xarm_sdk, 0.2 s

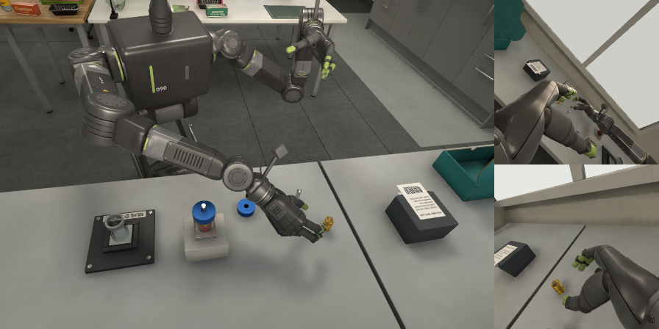R 730 120 82, 11 77 -63, 99 -15 0, 56, tips 15 11 125, 24 82 125, 7 82 125, -10 40 66, -22 39 60. L 410 298 313, 36 -92 -16, -92 -38 8, 96, tips 15 12 123, 21 -106 124, 4 -106 125, -13 -107 122, -28 -104 102. Camera 961 -248 668, -57 39 -72, 50 86 7
right.set_servo_cartesian([730.5, 120.2, 82.2, -179.9, -50.7, 81.4])
right.set_gripper_position(497)
right.move_thumb(14.8, 10.9, 124.5)
right.move_index(24.1, 81.7, 125.5)
right.move_middle(6.8, 82.3, 125.3)
right.move_ring(-10.1, 40.0, 66.0)
right.move_little(-21.6, 39.4, 59.6)
left.set_servo_cartesian([410.2, 297.5, 312.8, 153.9, -79.5, -41.9])
left.set_gripper_position(850)
left.move_thumb(15.0, 11.9, 123.1)
left.move_index(21.1, -105.6, 124.2)
left.move_middle(4.0, -106.2, 125.3)
left.move_ring(-12.6, -106.9, 121.5)
left.move_little(-28.2, -104.3, 102.2)

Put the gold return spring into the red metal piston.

right.set_servo_cartesian([733.0, 122.0, 79.2, -179.8, -50.7, 81.0])
right.move_index(24.0, 81.8, 125.5)
right.move_middle(6.8, 82.4, 125.3)
right.move_ring(-10.1, 40.1, 65.8)
right.move_little(-21.1, 39.5, 58.7)
left.set_servo_cartesian([410.2, 296.9, 312.8, 154.2, -79.5, -42.2])
